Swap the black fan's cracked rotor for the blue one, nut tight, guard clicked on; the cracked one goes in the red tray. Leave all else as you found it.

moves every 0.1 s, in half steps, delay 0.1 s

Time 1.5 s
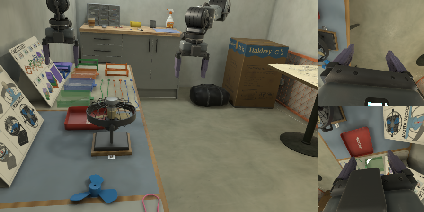C522 R413565498500600500402500482094e390465560 L535568498500600500598500517094e569508582

hold
R504500498
R514504492497496499500
R534510482492490497500
R557516472486484497500e515528500
R580518462481480497500e523542503
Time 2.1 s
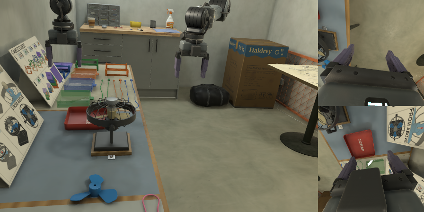C522 R418567495501600496403500477094e391466560 L535568498500600500598500517094e569508582

R598516455478476494500e529550503
R615510449474474494500e535556507
R627504447468476496500e543564510
R634494448466480497500e551568518
R634482453466484497500e559572523
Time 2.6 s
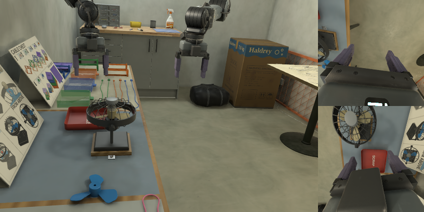C522 R448569482509596473410496456094e400481561 L535568498500600500598500517094e569508582

R626470458469490498500e566572529
R610464467472496501500e571572535
R591458479477502503500e577568544
R570458492484510504500e581562548
R550460505493514505500e583554552
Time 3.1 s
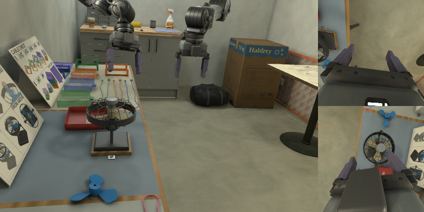C522 R478560473510587451412485455094e418500569 L535568498500600500598500517094e569508582

R530466520502516504500e583546552
R516476532510518502500e579538554
R506484545517518499500e576528553
R502492551521516498500e570520549
R497496555523512497500e564514545
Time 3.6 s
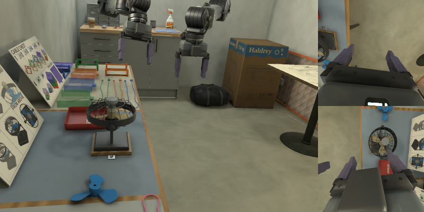C522 R484553481502591458406487467094e442512584 L535568498500600500598500517094e569508582

R499500559524510494500
R501502554521510493500
R501502545517508495500
R500500537515504494500e526500520
R500500526511502495500e517500515
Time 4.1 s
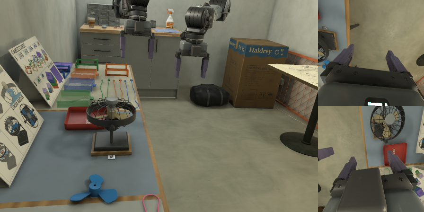C522 R484553495504597474404497474094e457515595 L535568498500600500598500517094e569508582

R503502512e507500506
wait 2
R500500500
hold
R505500502500500500464 L502500504498500501460
R519500503500496500500 L500500511496500500460
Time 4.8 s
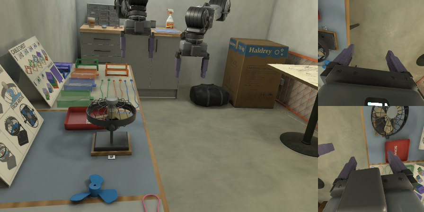C522 R484553498505598479403500474094e459515596 L535568498500600500598500517094e569508582

R538502508500490500500 L502502525493498499460
R564502512500484500500 L504502540488498496500
R585502516500478500500 L503504555481498495460
R599502519500474500500 L504502568477498497465
R604504521499474498500 L504502576474498496500
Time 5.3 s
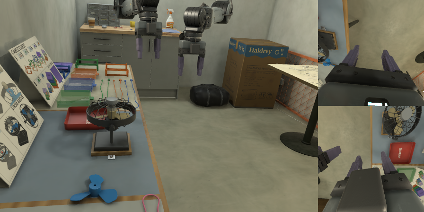C522 R494554500507598479406500466058e459515594 L536568505502600492598500519067e577512592

R609504522501474497500 L503502579474496494500
R606502521502472499500 L502502577474496496500
R598502517500474500500 L503500570477498497500
R592504518500476500500 L503502568479498496500
R588502518500478500500 L502502562481498495500
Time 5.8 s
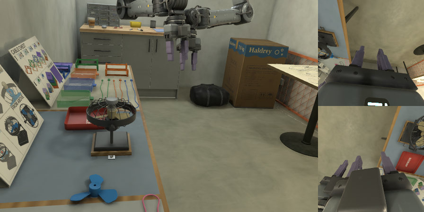C522 R523554506512598482418500443058e464515587 L537569525507594468598500522039e606510598

R582500515499480498500 L505502552483498496500
R559502512501484497500 L502502536488500498500
R536502509502490499500 L501502523495500498500
R515500505500496500500 L498500512497500499500
hold
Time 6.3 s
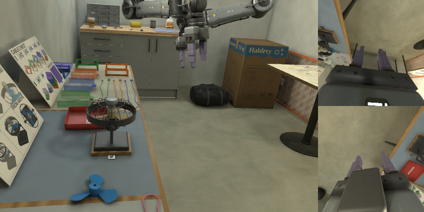C522 R544555510515598485430500429058e471513581 L538569540511588454597500523039e617499579

R500500500
hold
B500499500
L500500500 B503494499
B507486499
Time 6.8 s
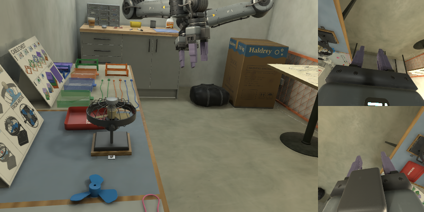C522 R545555510516598485430500429058e471513581 L537569540511588453597500523039e617498578

B512476498
B516466497
B520458496
B523452496
B526447495
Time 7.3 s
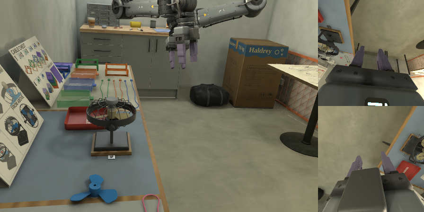C522 R530555501515598485429500429058e458513572 L524569531510588453598500522039e603498568

B527443495
B528441495
B529440494
B528441494
B526445495
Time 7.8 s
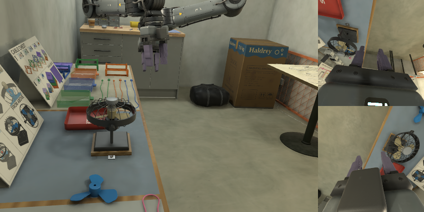C522 R500555480515598484428500431058e429513553 L494569510509588453598500520039e574498546

B524450496
B521455496
B518462496
B514470497
B510480498
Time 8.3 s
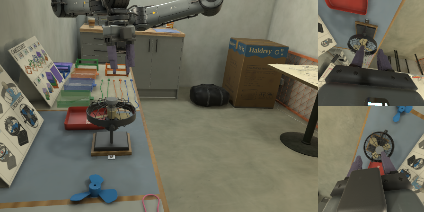C522 R473555463515598484427500432058e404513538 L467569493509588453598500518039e549498528

B505490499
hold
hold
hold
hold
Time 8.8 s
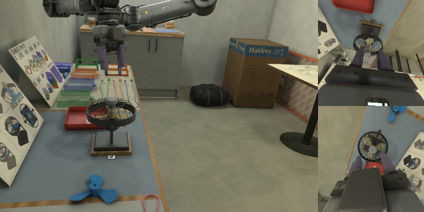C522 R468555460515598484427500432058e398513535 L462569490509588453598500518039e544499524

hold
hold
R500504500 L500504500
R500516500e500516500 L500516500e500516500
R500532500e500534500 L500532500e500534500
R498544501e500544500 L501544502e500544500
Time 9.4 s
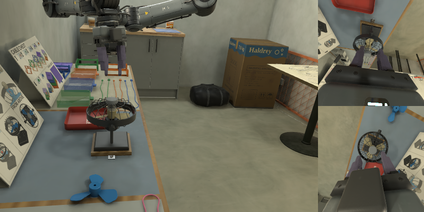C522 R468557460515598484426500432058e398514534 L462571490508588453598500518039e544500525

R500552500e498544501 L500552500e498544501
R500550500e498542501 L500550500e498544501
R501542502e500540500 L500542500e500542500
R500540500e500540500 L500540500e500540500
R499540498e500540500 L501540497e500540500
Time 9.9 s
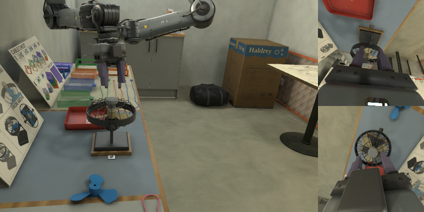C522 R468569460515598484427500432058e398526535 L462583490509588453598500518039e543512525

R500534500e502540499 L500534500e502538499
R500522500e502536499 L500522500e503532496
hold
hold
hold
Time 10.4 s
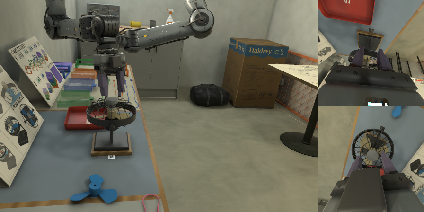C522 R468577460515598484426500432058e398535534 L462591490509588453598500518039e544520524

hold
hold
R500506500 L500510496
R498512501 L499522489
R496520500 L498532483
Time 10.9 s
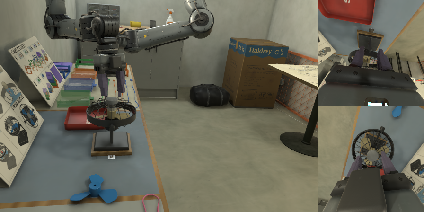C522 R468577460515598484426500432058e398535534 L462592490508588453598500518039e543521525

R493526499 L499536479
R495522498500498500500 L499532480
R497516499 L498524487
L498514492
hold
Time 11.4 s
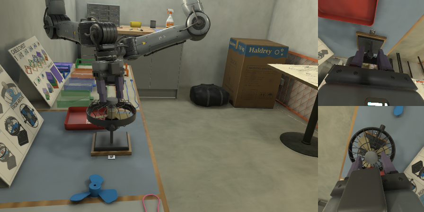C522 R467583460515598484427500431058e397535535 L462600485509588453598500518039e540524529

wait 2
R500500500500500500460 L500500500500500500461
R500500500500500500460
R500500500500500500460
hold
R500500500500500500460
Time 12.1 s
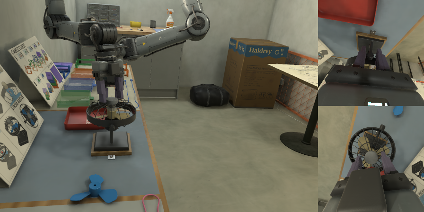C522 R467583460515598484427500432052e397535535 L462601485509588453598500518023e540524529

R500500500500500500461
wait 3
R500498500 L500502500
R500494500
R500490500 L500504500
R500486500
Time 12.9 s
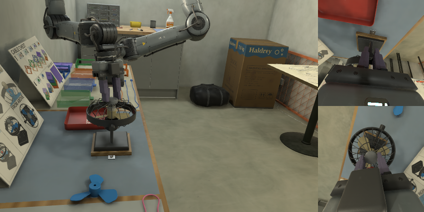C522 R467583460515598484427500431037e397535535 L462601485509588453598500518017e540524529

R501488502
R499490503
R500486500
R499486498 L501502502
R499488498 L501500502
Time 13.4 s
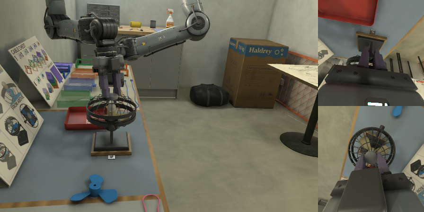C522 R467579460515598484427500432037e398535535 L462601485509588452598500518017e540524529

R500492500
hold
L500500500
hold
hold
L500500500500500500525
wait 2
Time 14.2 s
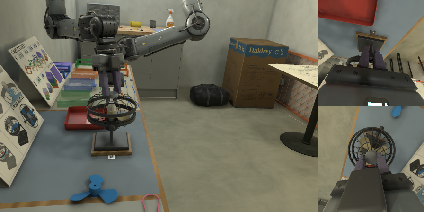C522 R467577460515598484427500432037e398535535 L462601485509588453598500518017e540524529

hold
hold
hold
R500494500
R498482501
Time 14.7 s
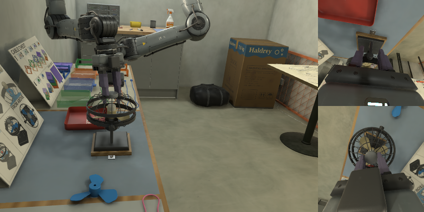C522 R467578460515598484427500432037e398535535 L462601485509588453598500518042e540524529

R486474489500504500500 L501494502503500501500
R466474470500510500500 L500482504503502501500
R444480452500516500500 L498464510504508500500
R428490437500520500500 L496444515509512500500
R421498433500524500500 L496440511512516501500
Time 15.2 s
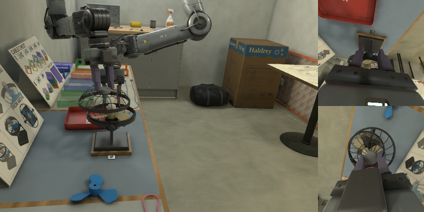C522 R460572454514598483422500437037e398535534 L462596486507589454599500515042e542524531

R419500432498524501500 L498446492514520502500
R418504431498524501500 L502460468516524501500
R419510432500524500500 L507480454517526498500
R428530442500520500500 L510494446517528498500
R444560453498512501500 L513498445516530497500
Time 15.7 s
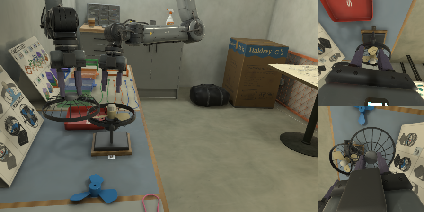C522 R440573437511598481411501454037e397534528 L462584483499594466600500497042e536532554

R464586471499506503500 L514500447518530496500
R485600487 L514498447517530494500
R496604495 L511498448517530494500
R500604500 L513498447516530492500
R503592501 L509504454516528492500
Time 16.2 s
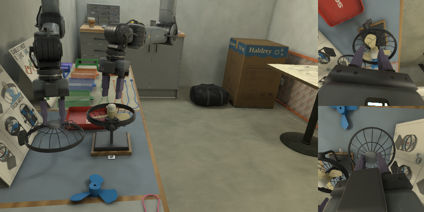C522 R429593428508598481408500461037e395533524 L465584469494598483595500469042e508536556

R503576501 L506514466514524493500
R502558504 L505522482511520495500
R501538502 L504526494508516494500
R501522502 L500522500506510495500
L500514500503506496500
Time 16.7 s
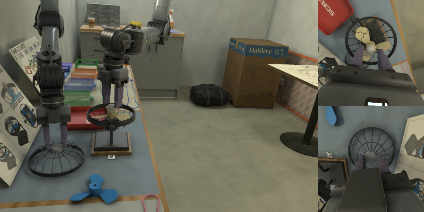C522 R429615428508598480408500461037e395532520 L467588460499600498584500446042e501534544

R501502502
L500502500500500500500
hold
hold
hold
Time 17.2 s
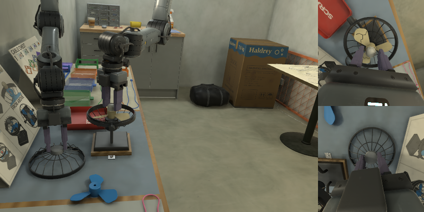C522 R429616428508598480408500461037e396532520 L467590460500600500583500444042e501534542

R500500500500500500521 L500500500500540500495
L500500500500582500500
L500498500500596500500
L500500500500596500500
L500500500500598500500
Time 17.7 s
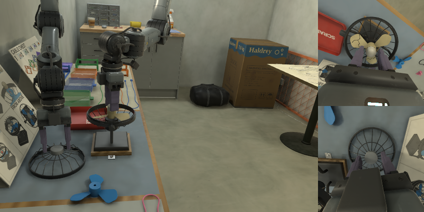C522 R429616428508598480408500461058e396532520 L467590460500600500539500408039e500533541

R500498500 L502500499500596500500
R499488498 L500500500502596499500
R500474500 L500500500502596499500
R499452498 L499500498500596500500
R496432497 L500500500501596502500e498496486
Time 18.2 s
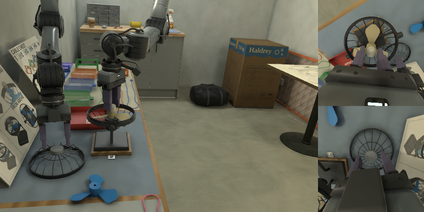C522 R429611428508598480408500461058e395532521 L467590460500600500450500414037e499532535

R493414495503500501500 L500500500500596500500e496498495
R489408492505500502500 L499500503500596500500e498500501
R489412490508500503500 L500500500500596500500e498500501
R489424487508500503500 L500500500500596500500e501500502
R491446491505500502500 L500500500500596500500e500500500
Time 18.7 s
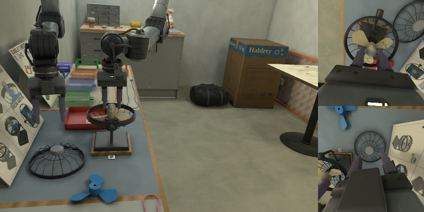C522 R427588426507598484408500461058e395533522 L467590460500600500401500488037e499531534

R493466495 L500500500500590500500e499498498
R496484497503500501500 L500500500500556500500
L500500500500518500500
L502500499500502500500
L500500500
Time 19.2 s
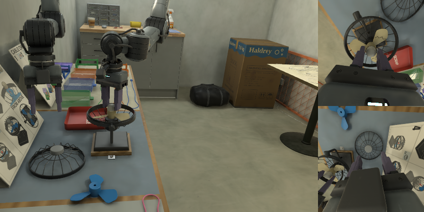C522 R426582425506599486408500461058e397532520 L467590460500600500408500539037e498531533

L500500500500500500463
R500500500
L499500498
hold
hold
hold
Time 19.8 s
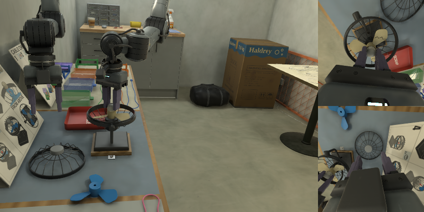C522 R426582425506599486408500461058e396532520 L467590460500600500408500539027e499531533

hold
hold
L500500500500492500500
L500500500500454500500
L500500500500414500500
L500500500500396500500
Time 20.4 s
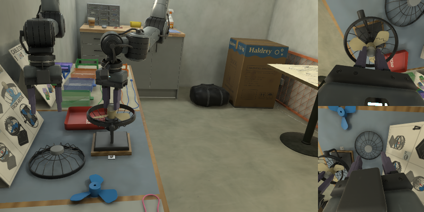C522 R426582425506599486408500461058e396532520 L467590460500600500401500517026e499531534

L500500500500392500500
L498500501500390500500
L498500501500394500500
L498500501500394500500
L498500501500394500500
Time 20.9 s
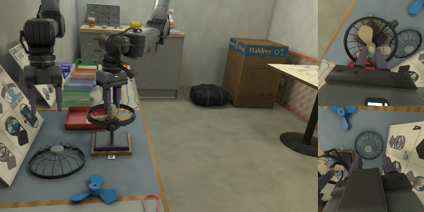C522 R426582425506599486408500461058e396532520 L467590460500600500434500425026e500533540

L498500501500394500500
L498500501500394500500
L498500501500394500500
L498500501500394500500
L498500501500394500500
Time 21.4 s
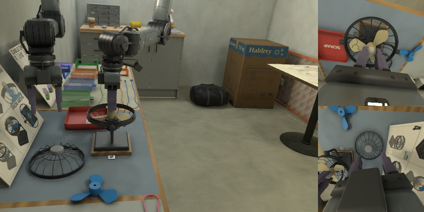C522 R426582425506599486408500461058e396532520 L467590460500600500529500404026e502534543

L498500501500394500500
L499500498500394500500
L499500498500394500500
L499500498500394500500
L499500498500394500500
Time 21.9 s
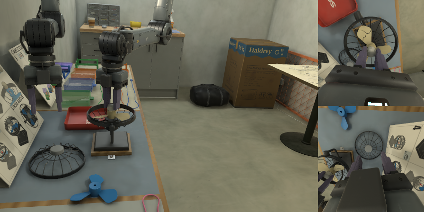C522 R426582425506599486408500461058e396532520 L467590460500600500597500474026e502534543

L500500500500394500500
L500500500500394500500
L500500500500394500500
L500500500500394500500
L500500500500394500500e486492476
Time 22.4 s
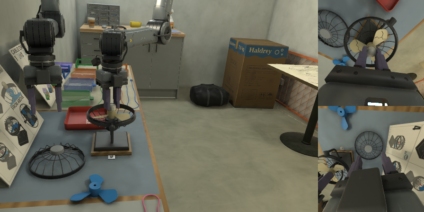C522 R426582425506599486408500461058e396532520 L466590460500600500573500568026e502534540

L500500500500394500500
L500500500500394500500
L500500500500394500500
L500500500500394500500e494496492
L500500500500394500500e498500501
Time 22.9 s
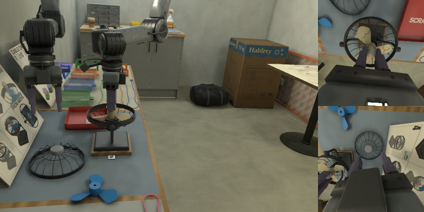C522 R426582425506599486408500461058e396532520 L466590460500600500480500598026e498531534

L500500500500394500500e501500502
L500500500500394500500e501500502
L500500500500392500500e500500500
L500500500500400500500e500500500
L500500500500438500500
